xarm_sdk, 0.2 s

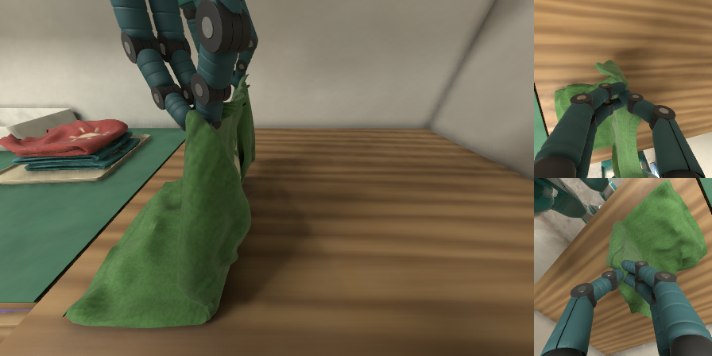R 335 49 225, -7 -8 -99, 61 79 -10, 0, tips 0 -6 146, 12 6 147, -12 7 148. L 543 52 225, 23 -23 -95, -11 -97 21, 0, tips 0 3 144, 12 -5 146, -12 -3 146. Base. Head 0 36. Camera 196 0 258, 81 0 -58, 0 -100 0
right.set_servo_cartesian([334.6, 48.9, 225.3, -174.2, -0.5, 142.4])
right.set_gripper_position(0)
right.move_thumb(0.0, -5.9, 146.4)
right.move_index(11.5, 6.1, 146.5)
right.move_middle(-11.5, 6.9, 148.2)
left.set_servo_cartesian([542.5, 51.8, 225.0, 167.5, -14.5, -3.6])
left.set_gripper_position(0)
left.move_thumb(0.0, 2.8, 144.2)
left.move_index(11.5, -4.9, 146.4)
left.move_middle(-11.5, -2.6, 145.6)
base.move(0.0, 0.0, 0.0)
head.move(0.1, 35.6)

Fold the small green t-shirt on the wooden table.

right.set_servo_cartesian([334.4, 48.2, 224.6, -174.2, -0.5, 142.5])
right.move_thumb(0.0, 23.6, 127.5)
right.move_index(11.5, -14.9, 135.1)
right.move_middle(-11.5, -19.0, 134.4)
left.set_servo_cartesian([542.8, 52.3, 225.4, 167.6, -14.6, -3.6])
left.move_thumb(0.0, -21.4, 128.1)
left.move_index(11.5, 15.1, 135.4)
left.move_middle(-11.5, 15.0, 135.5)
base.move(0.1, 0.0, 0.0)
head.move(0.2, 35.5)
